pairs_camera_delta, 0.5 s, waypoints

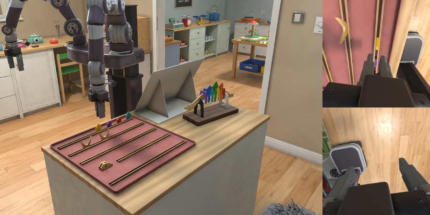R -868 -240 1740, 0 92 39, -81 -23 55, 94. L -283 33 1356, 0 92 40, -66 -30 69, 14. Base. Camera 650, 0 -92 -39

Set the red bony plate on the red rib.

R: position x=+2 y=-1 z=+1 rotation rx=-0.1 ry=+0.0 rz=+0.1 | L: position x=+1 y=-1 z=+1 rotation rx=-0.1 ry=+0.0 rz=+0.1 | base forward=-54 left=-19 turn_left=+4.7
